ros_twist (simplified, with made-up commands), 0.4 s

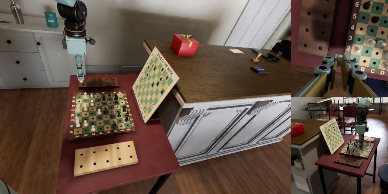R 598 -323 138, 2 0 -100, -100 -5 -2, 10. Base. Camera -160 -396 662, 69 -33 -65, -27 -94 19

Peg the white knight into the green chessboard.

twist: {linear: {x: -0.189, y: -0.046, z: -0.001}, angular: {x: -0.01, y: -0.01, z: 1.28}}
gripper: {position: 0.007}
cmd_vel: {linear: {x: 0.000, y: 0.000}, angular: {z: 0.000}}
